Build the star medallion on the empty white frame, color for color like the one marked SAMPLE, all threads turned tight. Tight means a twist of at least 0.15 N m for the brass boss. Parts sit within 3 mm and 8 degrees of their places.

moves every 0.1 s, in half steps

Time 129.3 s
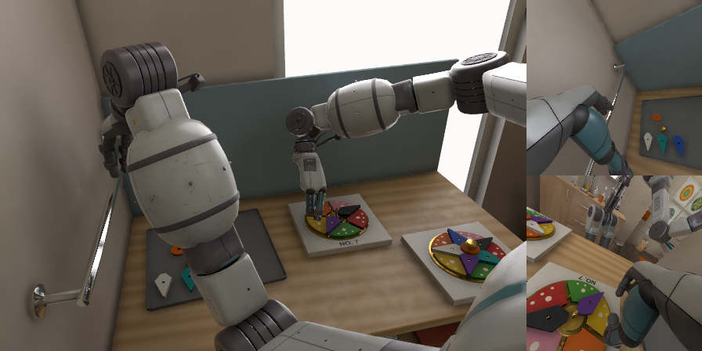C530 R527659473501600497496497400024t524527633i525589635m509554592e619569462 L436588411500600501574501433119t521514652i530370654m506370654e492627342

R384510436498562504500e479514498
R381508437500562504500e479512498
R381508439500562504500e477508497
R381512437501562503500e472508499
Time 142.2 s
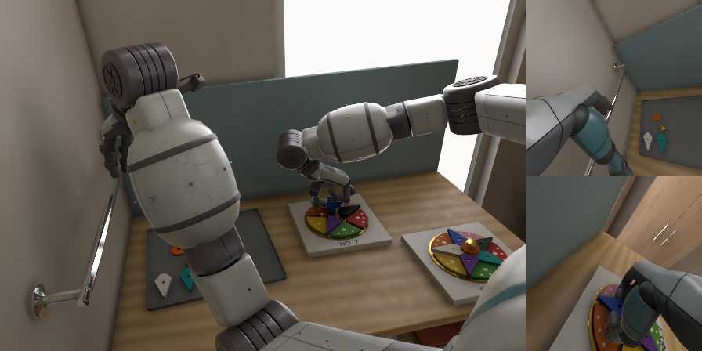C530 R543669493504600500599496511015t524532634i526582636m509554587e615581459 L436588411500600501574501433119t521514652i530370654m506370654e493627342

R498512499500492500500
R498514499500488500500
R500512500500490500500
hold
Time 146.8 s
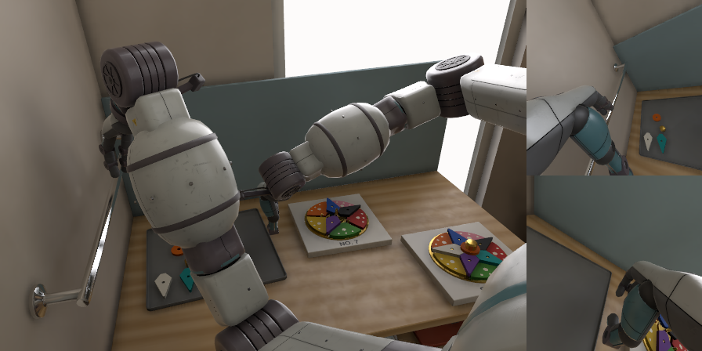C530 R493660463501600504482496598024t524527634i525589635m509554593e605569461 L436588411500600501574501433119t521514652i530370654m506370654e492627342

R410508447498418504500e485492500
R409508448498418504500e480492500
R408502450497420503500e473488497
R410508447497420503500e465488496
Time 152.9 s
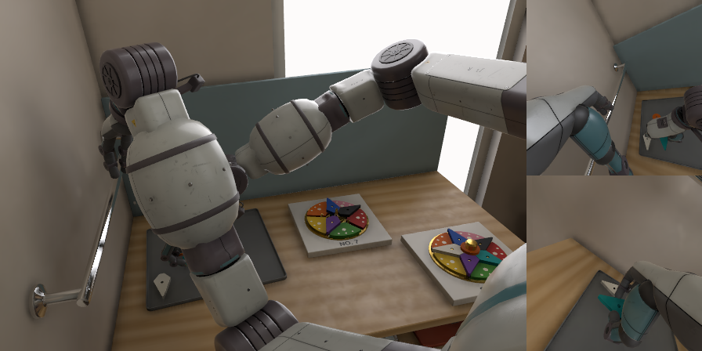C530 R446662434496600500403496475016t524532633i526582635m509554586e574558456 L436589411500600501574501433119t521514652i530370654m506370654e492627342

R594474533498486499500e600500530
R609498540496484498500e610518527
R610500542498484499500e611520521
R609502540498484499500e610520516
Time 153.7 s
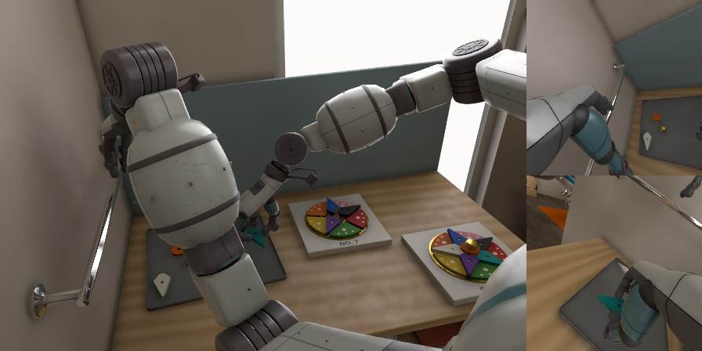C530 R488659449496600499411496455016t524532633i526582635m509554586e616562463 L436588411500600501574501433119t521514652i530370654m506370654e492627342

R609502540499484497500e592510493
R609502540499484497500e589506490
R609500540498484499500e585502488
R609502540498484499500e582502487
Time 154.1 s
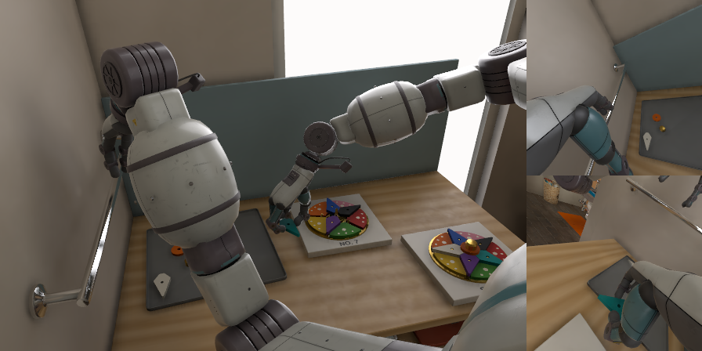C530 R510659458496600498416496446016t524532633i526582635m509554586e635563461 L436588411500600501574501433119t521514652i530370654m506370654e493627342

R609504540499484497500e576500484
R608500542499484497500e573496481
R608498542500484500500e570494479
R611502540498484499500e565494480
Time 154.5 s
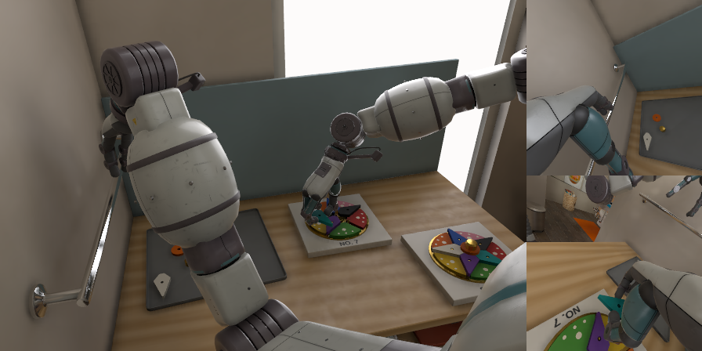C530 R532659466496600498423496437016t524532633i526582635m509554586e651563457 L436588411500600501574501433119t521514652i530370654m506370654e492627342

R607506539499484497500e556496480
R585516534499486497500e539500486
R562528524501490498500e521504492
R534530512
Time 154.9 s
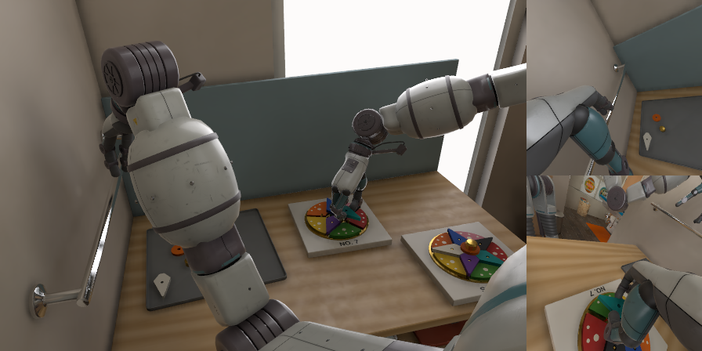C530 R550662472497600497429496430016t524532633i526582635m509554586e660563454 L436589411500600501574501433119t521514652i530370654m506370654e493627342

hold
R499500502
hold
hold
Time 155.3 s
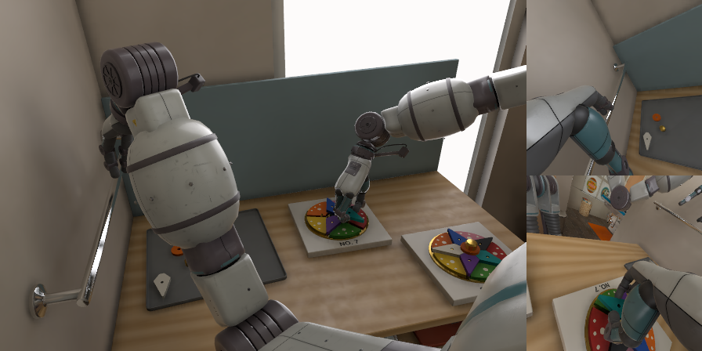C530 R552664473497600498430496429016t524532633i526582635m509554586e660563454 L436589411500600501574501433119t521514652i530370654m506370654e492627342

hold
R501504503494500493500
R500506504488500488500
R500508504485500485500
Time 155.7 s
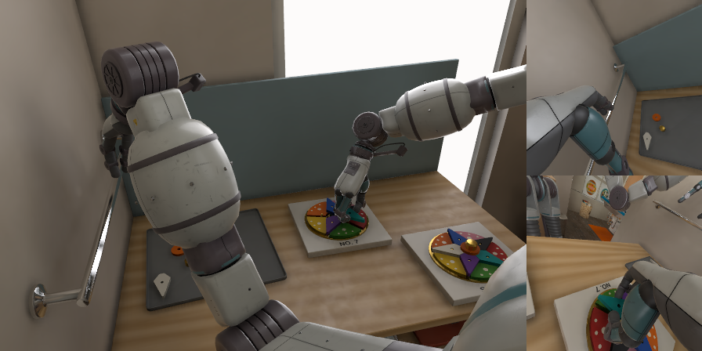C530 R552664473501600494429496429016t524532633i526582635m509554586e658564455 L436588411500600501574501433119t521514652i530370654m506370654e492627342

R500510504485502485500
R501510503
R502510501
R503506499
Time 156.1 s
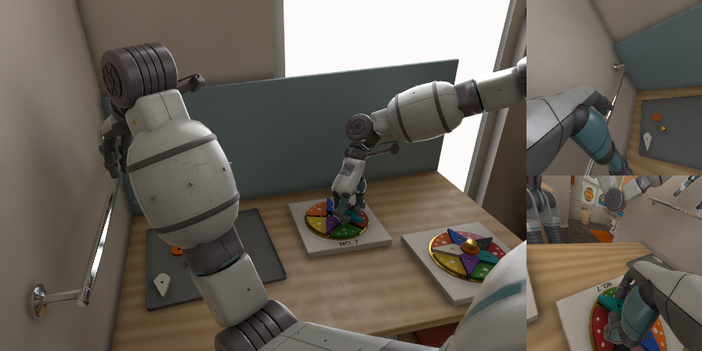C530 R552666474508599487428496430016t524532633i526582635m509554586e653565456 L436589411500600500574501433119t521514652i530370654m506370654e492627342

hold
hold
hold
hold
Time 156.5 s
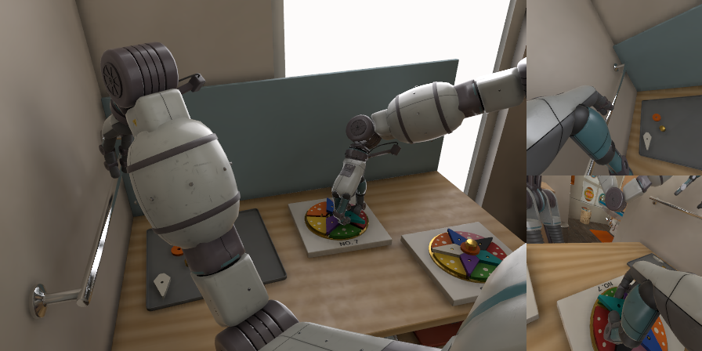C530 R553666473508599487429496430016t524532633i526582635m509554586e653565456 L436589411500600501574501433119t521514652i530370654m506370654e492627342

hold
R499500502
R499504502500498500500
R497504503
R497504503
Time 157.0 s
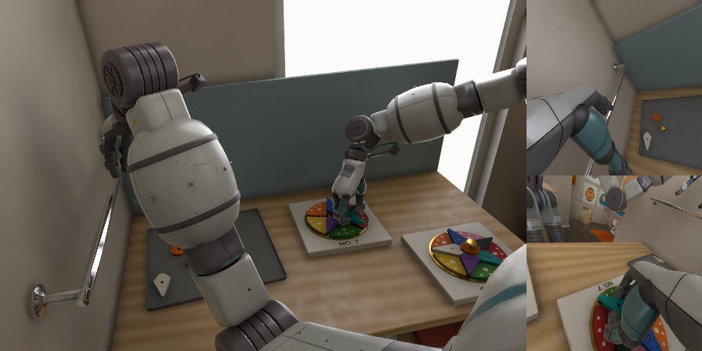C530 R552667474508599487429496429016t524532633i526582635m509554586e652566456 L436588411500600501574501433119t521514652i530370654m506370654e492627342

R497504503
R497506501
R498506499502500501500
R500506500505500504500
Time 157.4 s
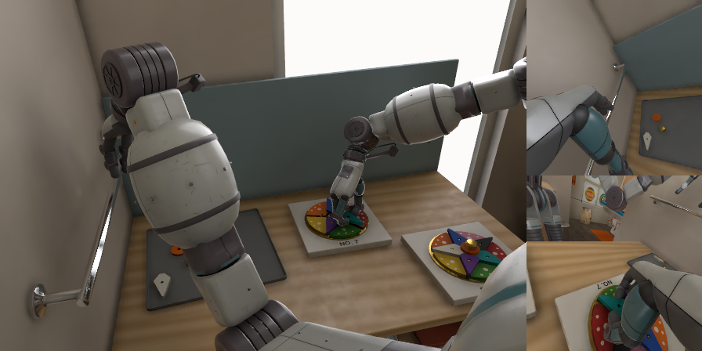C530 R552668474508599488429496429016t524532633i526582635m509554586e651566457 L436589411500600501574501433119t521514652i530370654m506370654e492627342

R503508499509500510500
R503510497512500514500
R503510497512500512500
R503508499511500511500
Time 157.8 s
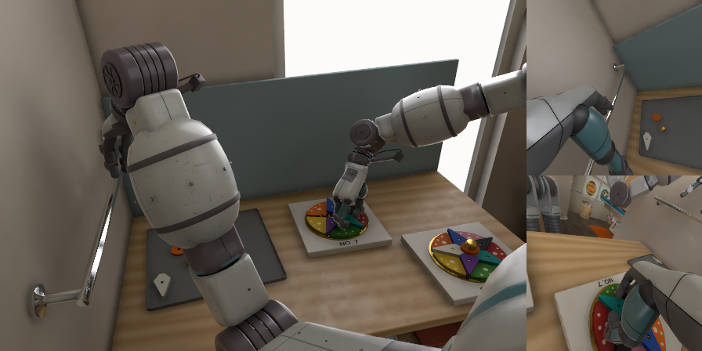C530 R552670474500600495429496429016t524532633i526582635m509554586e656566455 L436588411500600501574501433119t521514652i530370654m506370654e492627342

R500504500
R500504500
hold
hold
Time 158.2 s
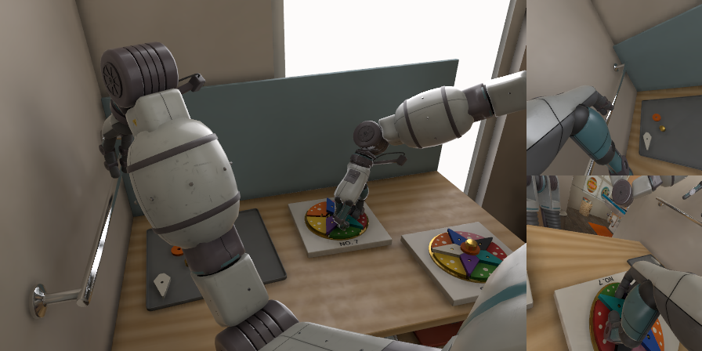C530 R552670474497600497430496429016t524532633i526582635m509554586e658566454 L436589411500600501574501433119t521514652i530370654m506370654e492627342

hold
Rt500501500i500499500
Rt500499500i500501500
hold
Rt500498500i500501500
Rt500498500i500502500
Rt500496500i499504500
Rt500494501i499506500
R500500500t500495500i499505500
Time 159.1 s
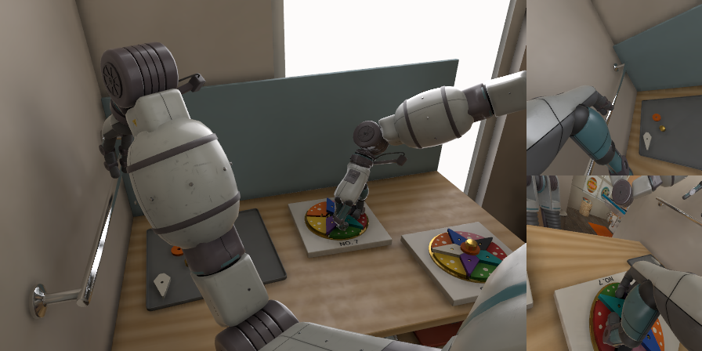C530 R552670474497600497430496429022t524528633i525587635m509554586e658566454 L436589411500600501574501433119t521514652i530370654m506370654e492627342

Rt500496500
Rt500498500i500501500
Ri500499500
R500494500i500498500
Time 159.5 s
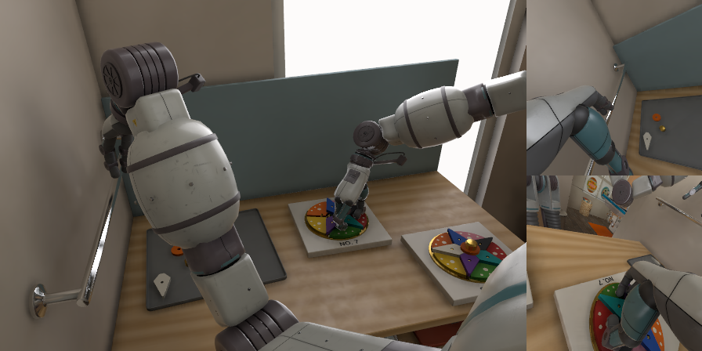C530 R552670474497600497430496429027t524525633i525589635m509554586e658566454 L436589411500600501574501433119t521514652i530370654m506370654e492627342

R500466500t500500501e510482498
R494438498t500502500i500501500m500500502e514472497
R461432485502506501500t500503500i500501500m500500504
R424454470500510500500m500500505
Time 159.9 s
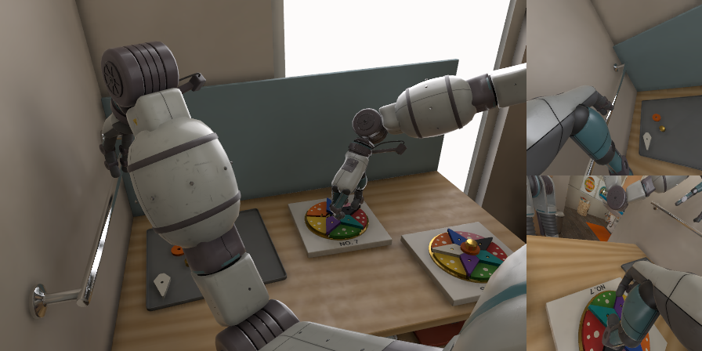C530 R547660472497600498428496431025t524527633i525589635m509554589e659562454 L436588411500600501574501433119t521514652i530370654m506370654e492627342

R389478460500514500500m500500504
R375496458500516500500e424504524
R370508454500516500500e413506526
R371508452500516500500m500500501e407506524
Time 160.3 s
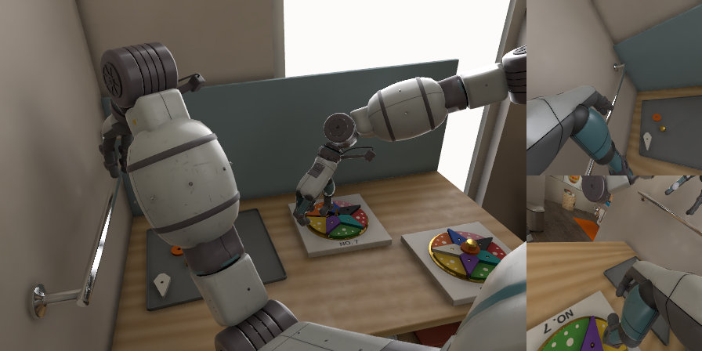C530 R522659463497600498421497439024t524527633i525589635m509554592e645563459 L436589411500600500574501433119t521514652i530370654m506370654e492627342

R373508451500516500500e405508519
R372506452501516503500e402504515
R372504454501518503500e398502511
R372512452502518501500e392502509
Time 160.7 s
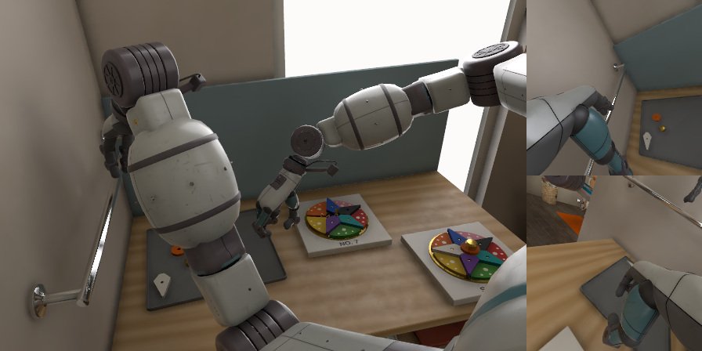C530 R500660454498600498415497447024t524528633i525589635m509554593e625564462 L436588411500600500574501433119t521514652i530370654m506370654e493627342

R370508454501516503500e387498504
R370508454501516503500e383494498
R372508454501516503500e380492491
R372508452502518501500
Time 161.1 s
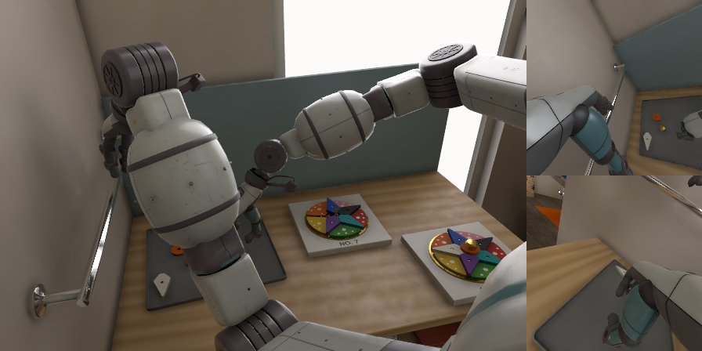C530 R470661444497600498409496459024t524528633i525589635m509554593e601563462 L436588411500600500574501433119t521514652i530370654m506370654e492627342

R371508452502518501500
R371510452502516501500e374490470
R370510454501516503500e372488463
R375512456503516503500
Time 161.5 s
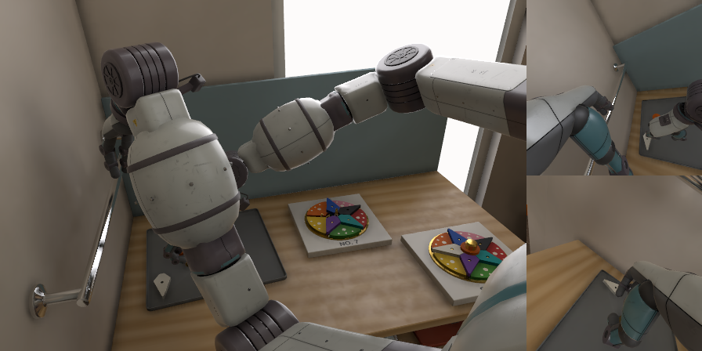C530 R447663435497600498405497468024t524528633i525589635m509554593e575562456 L436589411500600500574501433119t521514652i530370654m506370654e492627342

R404530466504514502500
R440544479502508501500
R471536492501504503500
R491518501501502503500
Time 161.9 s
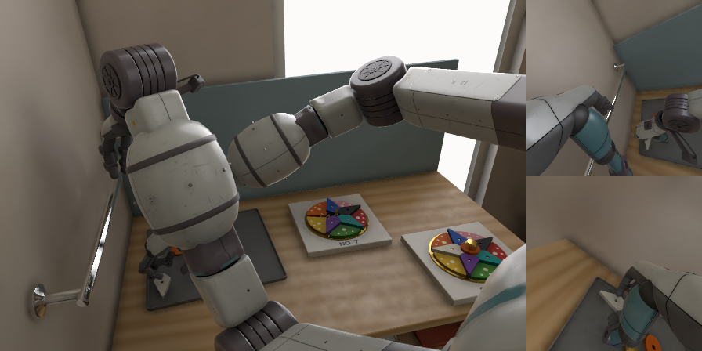C530 R433670429497600498403497474024t524528633i525589635m509554593e560566449 L436589411500600500574500433119t521514652i530370654m506370654e492627342

hold
R502500501
hold
hold
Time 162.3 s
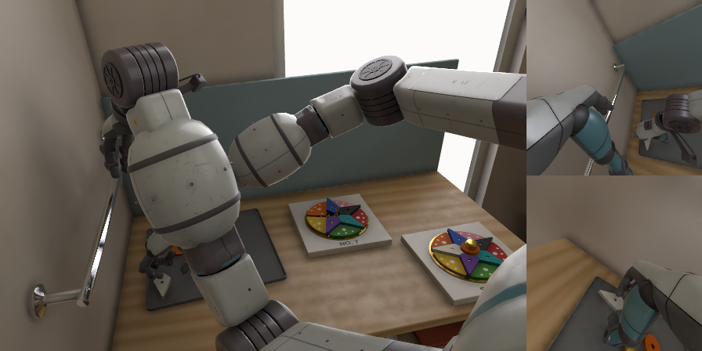C530 R432670429496600499403496475024t524528633i525589635m509554593e560566449 L436589411500600501574501433119t521514652i530370654m506370654e493627342

R502514501
R504526500
R505530498e495512496
R503520499
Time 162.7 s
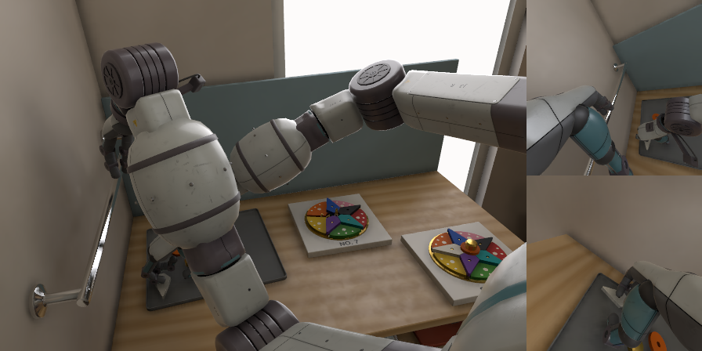C530 R433674429496600499403496475024t524528633i525589635m509554593e559568448 L436589411500600500574501433119t521514652i530370654m506370654e492628342

R500512500
R501512498
R502506501
R507504503
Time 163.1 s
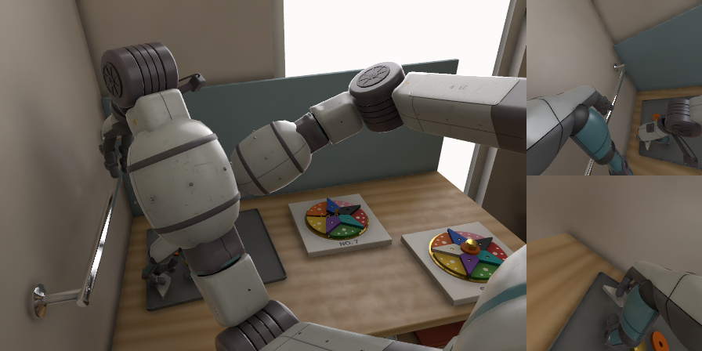C530 R433675429496600499403496475023t524528633i525589635m509554593e559569448 L436588411500600501574501433119t521514652i530370654m506370654e492627342

R514502504
R519502506
R517502505
Ri500500501
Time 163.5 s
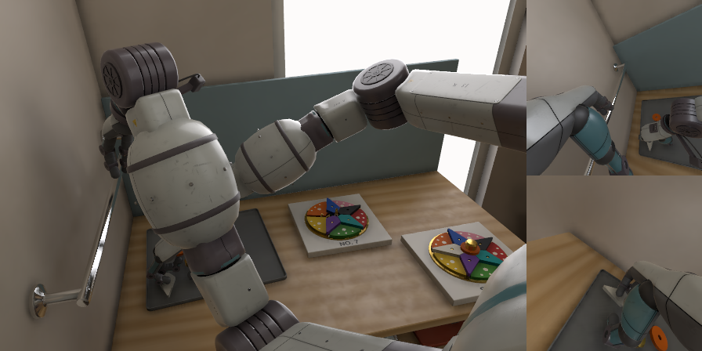C530 R436675430496600499403496475024t524528633i525589635m509554593e562568449 L436589411500600501574501433119t521514652i530370654m506370654e492627342

R496494500
R480484496
R461484490
R453492489
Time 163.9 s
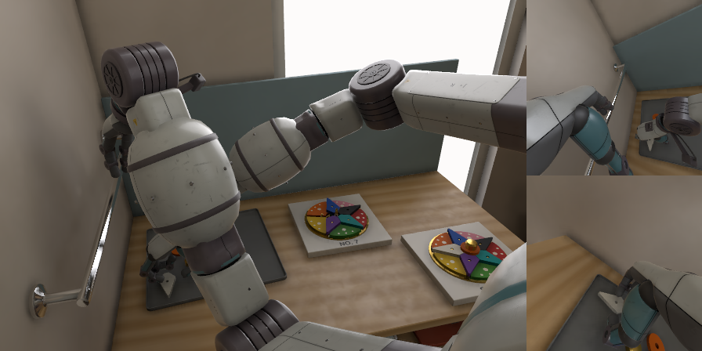C530 R432673429496600499403496475024t524528633i525589636m509554593e559568448 L436588411500600501574501433119t521514652i530370654m506370654e492627342

R467502490
hold
R497498501
hold
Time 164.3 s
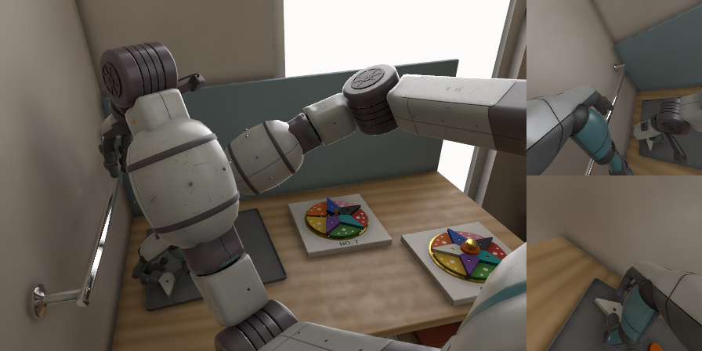C530 R428673428496600499403496475024t524528633i525589636m509554593e556569446 L436588411500600501574501433119t521514652i530370654m506370654e492627342

hold
R500500500
hold
R502500501500498500500
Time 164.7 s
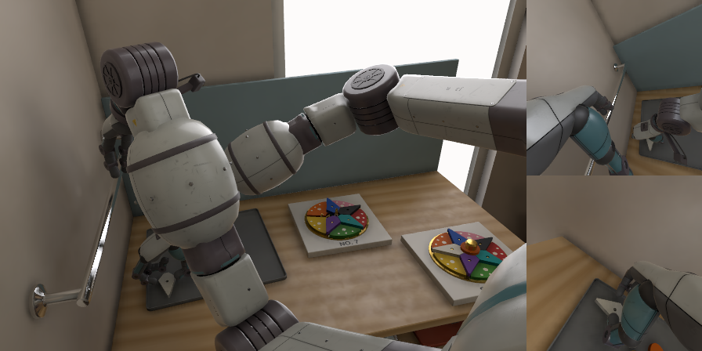C530 R428673428496600499403496475024t524528633i525589636m509554593e556569446 L436588411500600501574501433119t521514652i530370654m506370654e492627342

R504502502
R504510502500498500500e498504499
R500518500
R499522497
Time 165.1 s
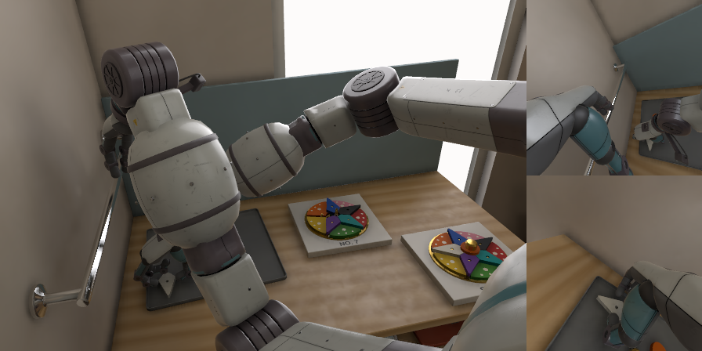C530 R429675428496600499404496473024t524528633i525589636m509554593e556571446 L436589411500600501574501433119t521514652i530370654m506370654e492627342

R498522499
R500514500
hold
R502502501
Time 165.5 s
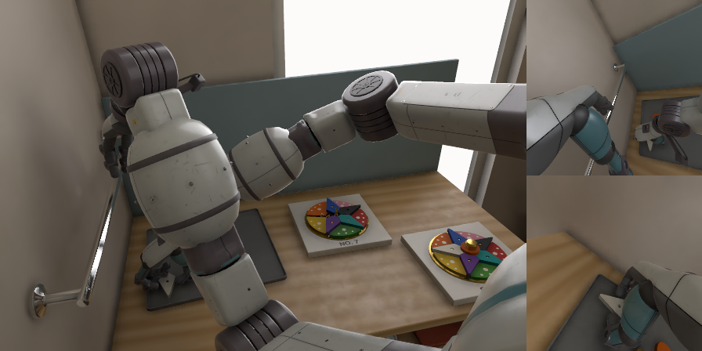C530 R428678428496600499404496473024t524528633i525589635m509554593e555573445 L436588411500600501574501433119t521514652i530370654m506370654e492627342

hold
Rt500501500i500499499
Rt500504500i500495500
Rt500505500
Ri501495500
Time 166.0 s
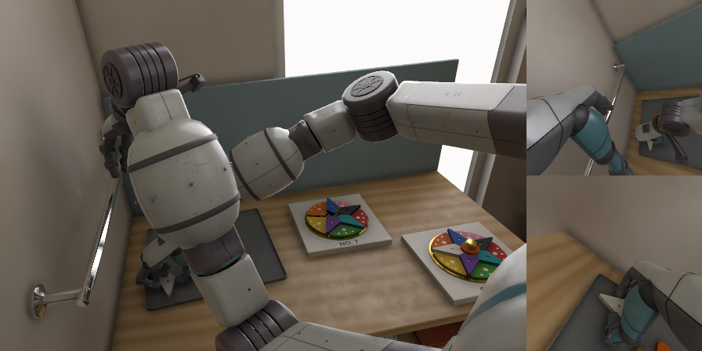C530 R428678428496600499404496473018t524531633i525585635m509554593e556573445 L436589411500600501574501433119t521514652i530370654m506370654e492627342

Ri501495500
Ri501495500
Rt500498500i499500500
Rt500499499i500500499m500500498
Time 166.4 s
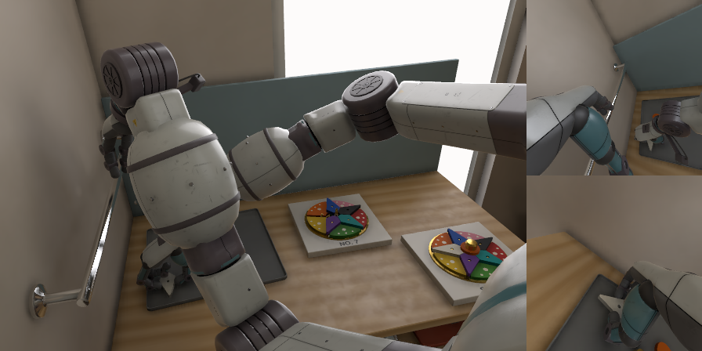C530 R428678428496600499404496473017t524531633i526582635m509554593e555573445 L436589411500600501574501433119t521514652i530370654m506370654e492627342

Rm500500496
R500494500t500502500i500498500
R500484500m500500496
R500460500
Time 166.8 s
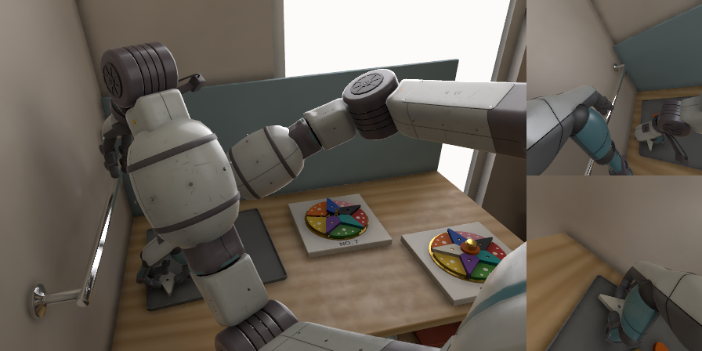C530 R428676428496600499404496473016t524532633i526582635m509554588e556572445 L436588411500600501574501433119t521514652i530370654m506370654e492627342

R502440501i500497500m500500498e508454512
R516424509500508500500i500497499e518424519
R533420519500518500500e528400525
R551440528500528500500e534398523
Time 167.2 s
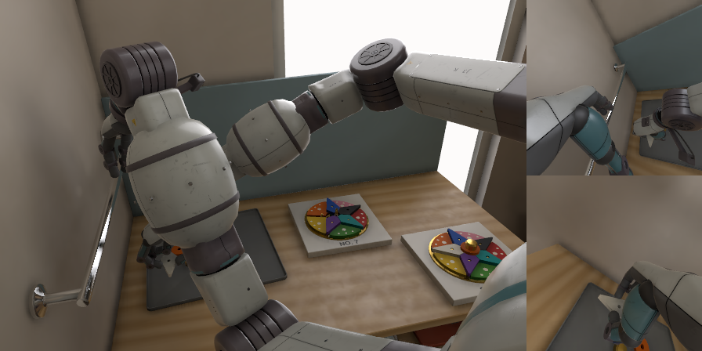C530 R433660430495600500402496481015t524532633i526582636m509554587e559557449 L436588411500600501574501433119t521514652i530370654m506370654e492627342

R561474530499532497500e541430522
R566496534499536497500e558478527
R571502539498540499500e587524537
R583500546498546499500e603540539
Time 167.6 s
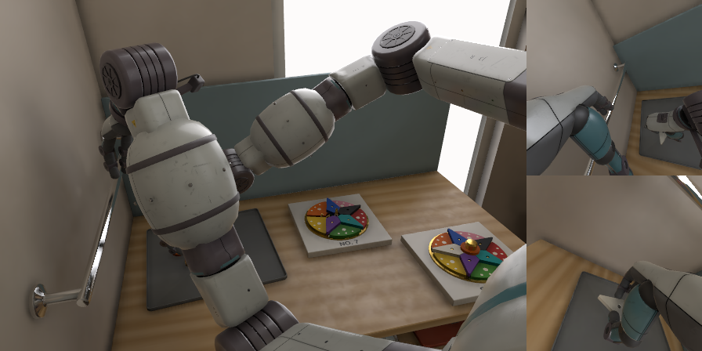C530 R447659438496600500400496508015t524532633i526582635m509554587e571551455 L436589411500600501574500433119t521514652i530370654m506370654e493627342

R591498552500550500500e607540534
R597496554502554501500e604532527
R599500553502556501500e598528520
R601500554500558500500e591522515
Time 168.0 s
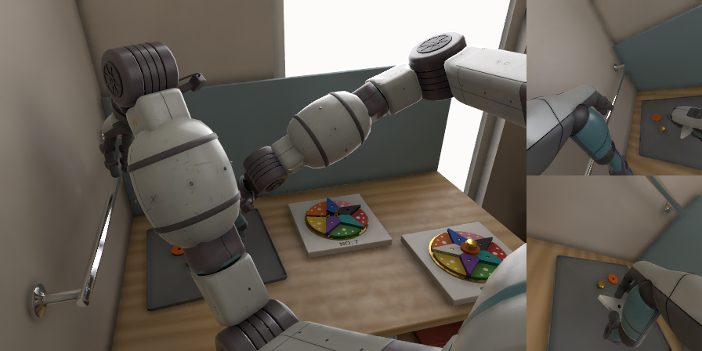C530 R467659449496600502411496544015t524532633i526582635m509554587e593558461 L436588411500600501574501433119t521514652i530370654m506370654e492627342

R601502554501556498500e583518509
R600502556501556498500e576512506
R601502554501556498500e568508503
R604504553499558497500e562506502
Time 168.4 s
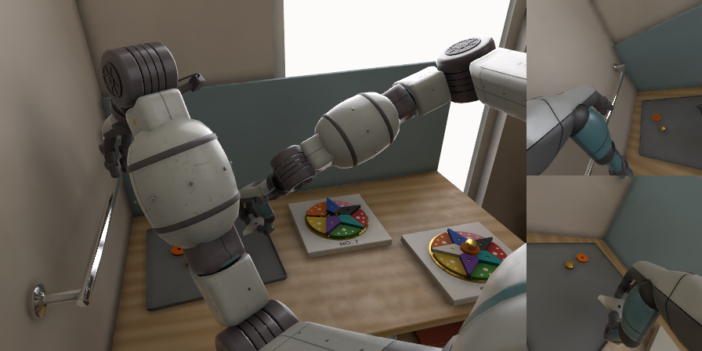C530 R487659461496600503435496576015t524532633i526582635m509554587e610561463 L436589411500600501574500433119t521514652i530370654m506370654e493627342

R601504554501556498500e558506501
R601502554501556498500e555504499
R601502554500556496500e551502498
R601502554500558496500e547500496
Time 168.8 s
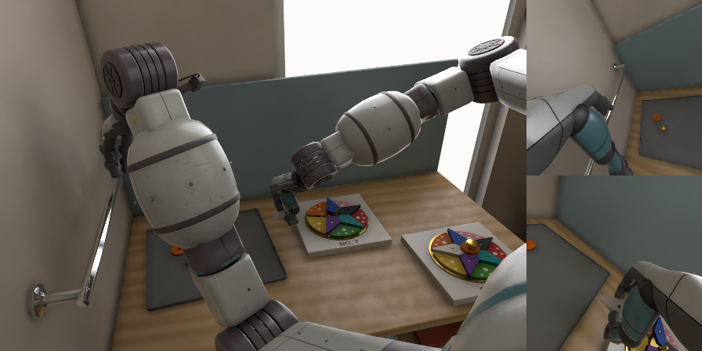C530 R508658472498600503470496595015t524532633i526581635m509554587e623562462 L436588411500600501574501433119t521514652i530370654m506370654e492627342

R601502554499558497500e543500496
R602504552499556497500e545500495
R591514547500550496500e535506495
R569524538502540496500e517510496
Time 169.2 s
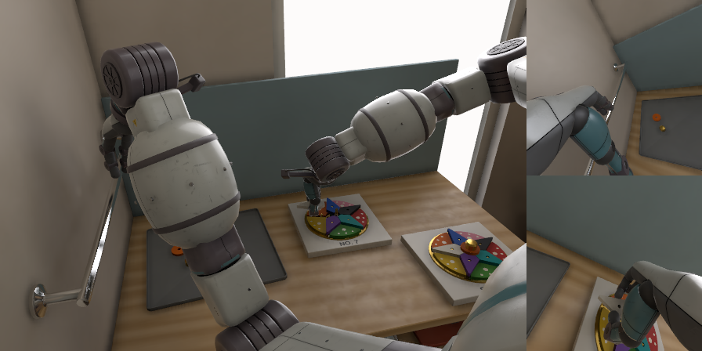C530 R527660482499600504506496600015t524532633i526581635m509554587e633562461 L436588411500600501574501433119t521514652i530370654m506370654e492627342

R543532522499526497500e503510499
R519524510499512497500
R505506504
hold
